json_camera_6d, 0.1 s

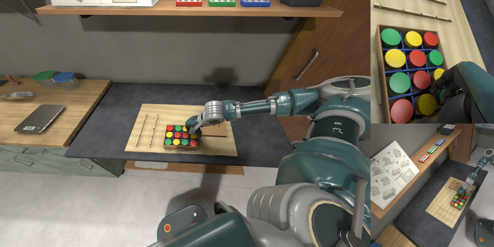R 45 58 642, 12 69 71, -70 -45 55, 27, tips 15 18 124, 15 76 126, 6 44 74, -9 40 66, -21 39 59. Base. Head -21 52. Camera 609, 0 -61 -79
{"arm": {"position": [0.045, 0.058, 0.642], "rotation": [-0.704, 0.561, -0.434, -0.700, -0.450, 0.554], "gripper": 0.027, "thumb": [0.015, 0.018, 0.124], "index": [0.015, 0.076, 0.126], "middle": [0.006, 0.044, 0.074], "ring": [-0.009, 0.040, 0.066], "little": [-0.021, 0.039, 0.059]}, "base": [0.000, 0.000, 0.000], "head": [-0.367, 0.906]}

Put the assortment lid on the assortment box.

{"arm": {"position": [0.046, 0.049, 0.630], "rotation": [-0.705, 0.562, -0.432, -0.700, -0.451, 0.554], "gripper": 0.027, "thumb": [0.015, 0.018, 0.124], "index": [0.015, 0.076, 0.125], "middle": [0.006, 0.044, 0.074], "ring": [-0.009, 0.040, 0.066], "little": [-0.021, 0.039, 0.059]}, "base": [0.000, 0.000, 0.000], "head": [-0.367, 0.906]}
